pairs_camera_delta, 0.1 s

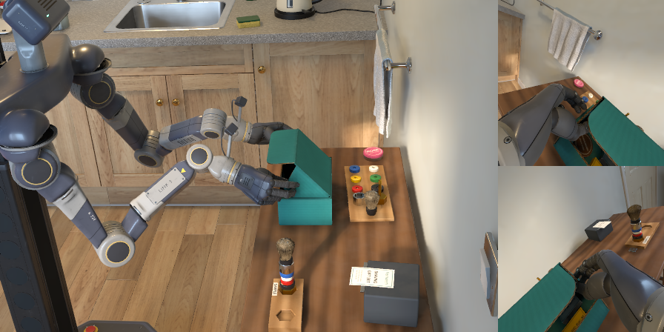R 105 50 1714, 85 16 49, 39 42 -82, 2, tips 16 38 125, 25 56 126, 6 54 126, -10 43 56, -22 42 51. L 129 -48 1892, 74 61 -27, -59 43 -68, 25, tips 15 -27 125, 23 -66 126, 7 -67 125, -10 -41 65, -21 -39 59. Base. Camera 1000, -7 -87 -49

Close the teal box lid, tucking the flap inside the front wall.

R: position x=+1 y=+4 z=+2 rotation rx=-0.1 ry=-0.7 rz=+0.3 grip=-2 thumb thumb_x=+0 thumb_y=+13 thumb_z=-4 index index_x=-2 index_y=-8 index_z=-3 middle middle_x=+0 middle_y=-6 middle_z=-3 ring ring_x=+0 ring_y=+0 ring_z=+0 little little_x=+1 little_y=-1 little_z=+0 | L: position x=-6 y=-6 z=+2 thumb thumb_x=+0 thumb_y=+0 thumb_z=+0 index index_x=+0 index_y=+0 index_z=+0 middle middle_x=+0 middle_y=+0 middle_z=+0 ring ring_x=+0 ring_y=+1 ring_z=+1 little little_x=+0 little_y=+0 little_z=+0 | base forward=+0 left=+0 turn_left=+0.0
